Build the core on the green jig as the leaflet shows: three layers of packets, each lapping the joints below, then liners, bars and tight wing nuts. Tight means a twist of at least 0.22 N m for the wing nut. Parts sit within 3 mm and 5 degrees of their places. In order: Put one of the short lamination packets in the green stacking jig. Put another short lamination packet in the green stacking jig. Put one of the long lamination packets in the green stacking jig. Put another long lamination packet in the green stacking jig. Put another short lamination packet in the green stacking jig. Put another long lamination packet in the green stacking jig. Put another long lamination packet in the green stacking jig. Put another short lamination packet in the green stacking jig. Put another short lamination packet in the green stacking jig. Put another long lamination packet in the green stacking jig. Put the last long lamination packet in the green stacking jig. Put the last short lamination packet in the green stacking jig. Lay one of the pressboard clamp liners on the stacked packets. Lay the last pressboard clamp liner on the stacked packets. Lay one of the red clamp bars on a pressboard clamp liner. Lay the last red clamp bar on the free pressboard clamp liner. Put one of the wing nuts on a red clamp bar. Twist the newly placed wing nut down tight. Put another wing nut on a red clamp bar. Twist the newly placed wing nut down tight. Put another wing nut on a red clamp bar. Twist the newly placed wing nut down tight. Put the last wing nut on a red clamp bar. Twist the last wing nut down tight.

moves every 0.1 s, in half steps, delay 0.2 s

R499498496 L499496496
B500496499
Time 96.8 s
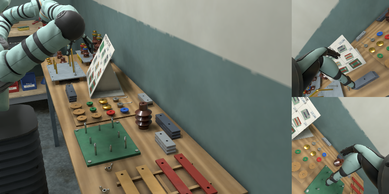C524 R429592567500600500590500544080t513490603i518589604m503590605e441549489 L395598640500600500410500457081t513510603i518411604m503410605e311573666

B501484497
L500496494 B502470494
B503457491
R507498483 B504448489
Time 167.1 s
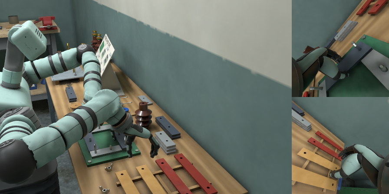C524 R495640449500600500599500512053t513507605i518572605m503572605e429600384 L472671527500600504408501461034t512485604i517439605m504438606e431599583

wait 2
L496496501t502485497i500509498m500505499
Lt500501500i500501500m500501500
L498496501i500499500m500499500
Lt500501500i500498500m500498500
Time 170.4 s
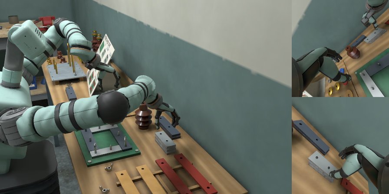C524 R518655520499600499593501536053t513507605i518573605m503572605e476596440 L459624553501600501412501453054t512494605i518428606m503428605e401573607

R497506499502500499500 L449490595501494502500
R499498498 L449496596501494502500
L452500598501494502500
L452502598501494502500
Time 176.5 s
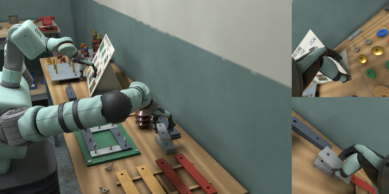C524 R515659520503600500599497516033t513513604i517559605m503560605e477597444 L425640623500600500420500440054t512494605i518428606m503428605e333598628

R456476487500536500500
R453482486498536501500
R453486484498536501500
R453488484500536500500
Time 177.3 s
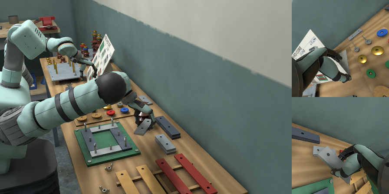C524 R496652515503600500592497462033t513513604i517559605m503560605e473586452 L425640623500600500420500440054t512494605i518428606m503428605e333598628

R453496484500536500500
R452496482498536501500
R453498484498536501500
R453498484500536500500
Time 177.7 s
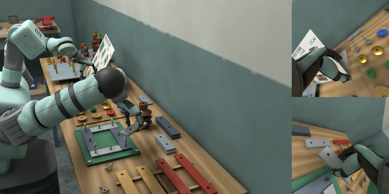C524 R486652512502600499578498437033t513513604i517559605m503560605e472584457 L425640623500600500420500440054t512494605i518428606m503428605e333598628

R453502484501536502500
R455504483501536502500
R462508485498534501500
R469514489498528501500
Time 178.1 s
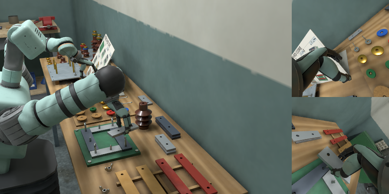C524 R476653508502600499558498418033t513513604i517559605m503560605e472585460 L425640623500600500420500440054t512494605i518428606m503428605e333598628

R481518494501516502500e513530506
R492518496501508502500e510530505
R499510496500504500500
hold
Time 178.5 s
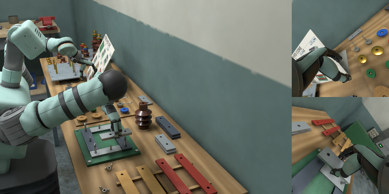C524 R469656506501600498541498409033t513513604i517559605m503560605e474590462 L425640623500600500420500440054t512494605i518428606m503428605e333599628

hold
hold
R497496497
R495496497t500526494m501491498
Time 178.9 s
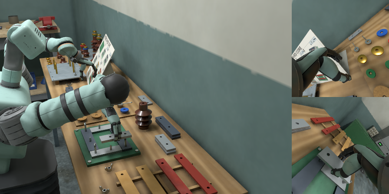C524 R469658506501600498539497408033t513513604i517559605m503560605e475592462 L425640623500600500420500440054t512494605i518428606m503428605e333598628

R495498497499500498500
R497500499
R499502498
R499504498
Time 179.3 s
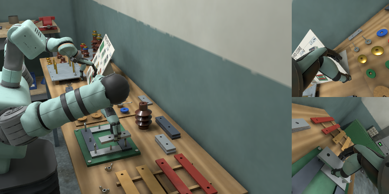C524 R469659506502600497539497408034t511513604i517559605m504560606e475592463 L425640623500600500420500440054t512494605i518428606m503428605e333598628

R499506496t503526493
R499504496
hold
hold
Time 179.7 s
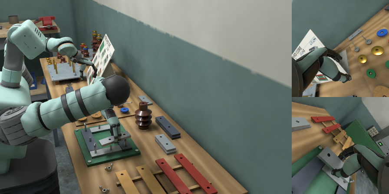C524 R469661506502600497539497408034t510513604i517559605m504560606e475593463 L425640623500600500420500440054t512494605i518428606m503428605e333598628

Rt504526493
hold
hold
R499492498
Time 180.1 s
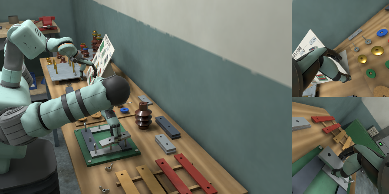C524 R469661506502600497539497408034t511513604i517559605m504560606e475593463 L425640623500600500420500440054t512494605i518428606m503428605e333598628

R497486499
R497482499
R499482496
R499488496
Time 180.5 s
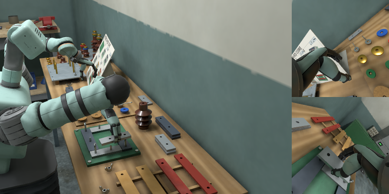C524 R469659506502600497539497408033t512513604i517559605m504560606e475593463 L425640623500600500420500440054t512494605i518428606m503428605e333598628

hold
Rt504526493
hold
R497494499501500502500
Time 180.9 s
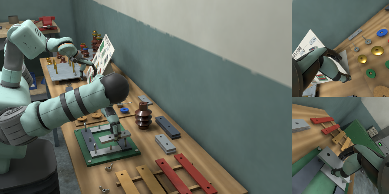C524 R469658506502600497539497408033t512513604i517559605m504560606e475591463 L425640623500600500420500440054t512494605i518428606m503428605e333598628

R499494498497502505500
R500496500496502508500
R500498500498502507500
R499500498
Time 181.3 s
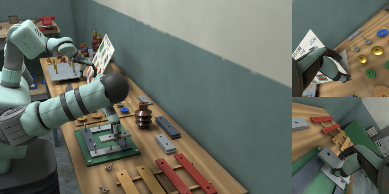C524 R469658506499600496538497408033t514513604i517559605m504560606e475591463 L425640623500600500420500440054t512494605i518428606m503428605e333598628

R499502496500500500500
R499504496
R497504497
R497504499
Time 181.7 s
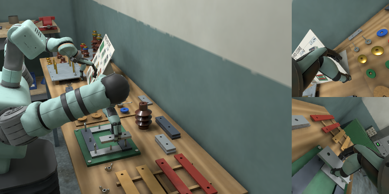C524 R469659506497600495538497408033t514513604i517559605m504560606e475592463 L425640623500600500420500440054t512494605i518428606m503428605e333598628

R499502498
hold
hold
Rt501526493i500483495
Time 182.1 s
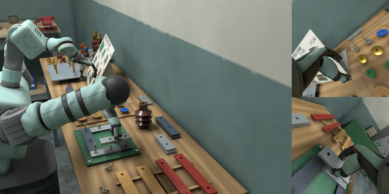C524 R469661507497600495538497408033t514513604i517559605m504560606e475593464 L425640623500600500420500440054t512494605i518428606m503428605e333598628

hold
R497498497500498500500
R497502497501496502500
R499504496
R499504496
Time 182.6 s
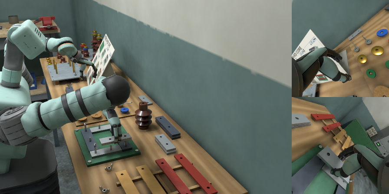C524 R469661506497600495539497408033t513513604i518559605m504560606e475593464 L425640623500600500420500440054t512494605i518428606m503428605e333598628

R499504496
R499504498
hold
hold
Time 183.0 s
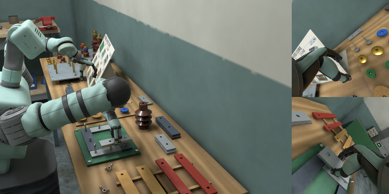C524 R469663506497600495540497408033t513513604i518559605m504560606e476595464 L425640623500600500420500440054t512494605i518428606m503428605e333598628

hold
R499502496498504501500
R499510496494506502500
R499512498496504501500
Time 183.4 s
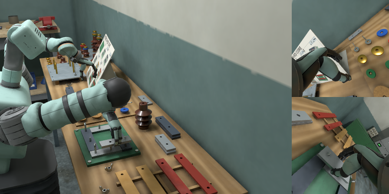C524 R469664506497600495540497408033t513513604i518559605m504560606e476595464 L425640623500600500420500440054t512494605i518428606m503428605e333598628

R499510498
R499510496
R499512496
R499510496
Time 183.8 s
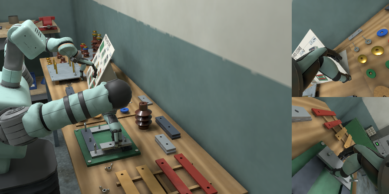C524 R469667506495600493537495407033t513513604i518559605m504560606e476597465 L425641624500600500420500440054t512494605i518428606m503428605e333598628

R499506496
hold
R499498496
hold
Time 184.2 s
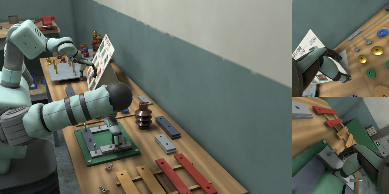C524 R469670506496600493537495407034t512513604i518559605m504560606e477600466 L425640623500600500420500440054t512494605i518428606m503428605e333598628

hold
R499500498t501514498i500492498m500495498 L496498499500492500500
Rt501500500i500499500m500499500 L490498503500482500500
Rt500499500i500501500m500501500 L486500509500472500500
Rt500499500i500502500m500502500 L485502511500466500500
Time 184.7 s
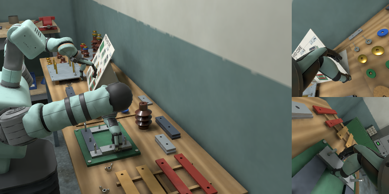C524 R469670506495600493537495407034t512513604i518559605m504560606e477600466 L424641624500600500421500438054t512494605i518428606m503428605e333598629

Rt500499500i500502500m500503500 L483502512500464500500
Rt500498500i500503500m500503500 L482502510500464500500
Rt500495500i500507500m500508500 L482502510500464500500
R499494496t500498500i500504500m500504500 L482502510500464500500
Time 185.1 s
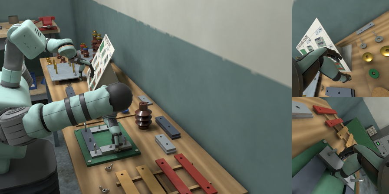C524 R469670506495600493537495407039t512510604i518561605m504562606e477600466 L421642626500600500439500421054t512494605i518428606m503428605e334598629

R499476496500496500500t500495500i499508500m500508499 L483502512500464500500
R501454496500490500500t500498500 L483502512501464502500
R508438491501478497500t500499500 L480500511503464501500
R517430486502468499500i500502500 L480502511502464499500
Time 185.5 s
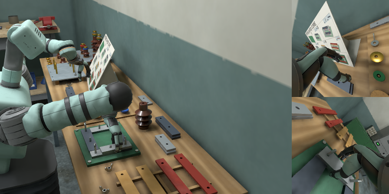C524 R469668506495600493538495408048t512507605i518567605m504568606e477598465 L418643629501600499463499407054t512494605i518428606m503428605e336597629

R529432478502464499500e483446453 L482502510500464500500
R541440472502464499500 L485500511501464502500
R550452465502464499500 L485502511501464502500
R555462461502462499500 L483502512500464500500
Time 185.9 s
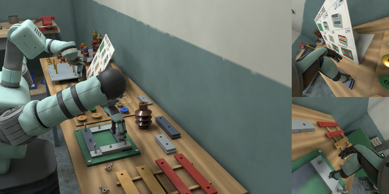C524 R473654503498600494557496418053t512506604i518572605m504573605e473586458 L414644632501600500490500401054t512494605i518428606m503428605e339597630

R558468458502462499500 L483502512500464500500
R557472454502464499500 L480502511501464502500
R552476447504464499500 L481502513501464502500
R546478441504464499500 L483502512500464500500
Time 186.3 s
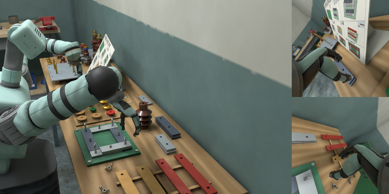C524 R485646495499600495578497438053t512506604i518572605m504573605e469579442 L410645636500600499518499402054t512494605i518428606m503428605e341596631

R533482433502464499500 L482502510502464499500
R523486427502464499500 L482502510502464499500
R511488423502464499500 L483502512500464500500
R497492421502464499500 L481502513501464502500
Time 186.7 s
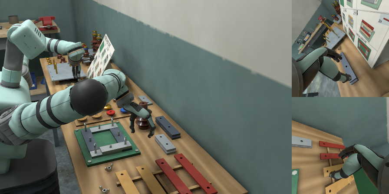C524 R496642483500600497592499462053t512506604i518572605m504573605e462582420 L406647639500600500544499410054t512494605i518428606m503428605e343597631

R489496422503464501500 L481504513501464502500
R488498424503464501500 L483504512500464500500
R489498434503468501500 L483504514500464500500
R488496445501474502500 L483504514500466500500
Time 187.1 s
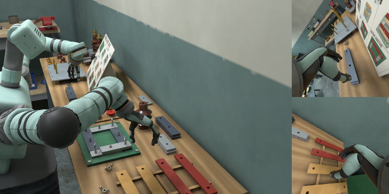C524 R496640466501600499599499489053t512506604i518572605m504573605e448591398 L402648642500600500568500426054t512494605i518428606m503428605e345597632

R491496459500482500500 L483506514500466500500
R493498473500488500500 L481506513500464500500
R496498487 L481506513500464500500
L483506514501464502500
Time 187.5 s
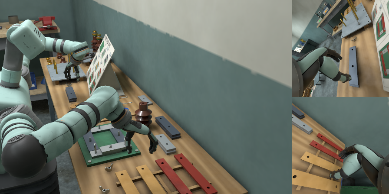C524 R494640454500600500600500510053t512506604i518572605m504573605e433600386 L399649645500600499585499447054t512494605i518428606m503428605e346597632

R499496498500500500500 L483508514501464502500
L483508512502464499500
L482508510502464499500
L484508509500464500500
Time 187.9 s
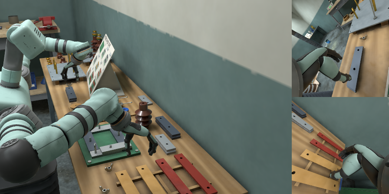C524 R494640452500600500599500513053t512506604i518572605m504573605e431601385 L396652648500600499596500473054t512494605i518428606m503428605e347598632

L485510511500464500500
R498498501 L487512511500466500500e506498498
L488514508500466500500
L489514506502464499500
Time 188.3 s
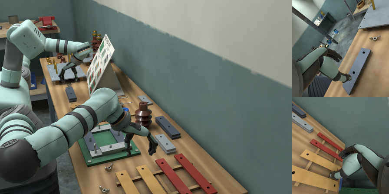C524 R494640452500600500599500513053t512506604i518572605m504573605e431601385 L392654650500600500600500501054t512494605i518428606m503428605e346599633

L491514505500468500500
L494512502500476500500
L497514499500484500500
L497516499500492500500
